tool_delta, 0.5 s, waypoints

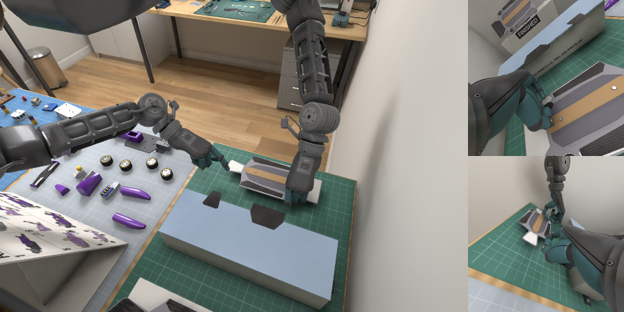R -94 569 477, 17 98 -9, 88 -19 -44, 0, tips 33 78 95, 29 110 121, 6 40 64, -10 38 58. L 146 588 386, 2 100 2, 38 -2 92, 11, tips 17 -28 106, 18 -65 108, 6 -43 74, -10 -40 66. Base. Camera 1470, -2 74 67, 100 2 0

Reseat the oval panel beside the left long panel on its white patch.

Rt500500500i500500500m500500500r500500500 L501508502500500500501t500500500i500500500m500500499r500500500 B500500500
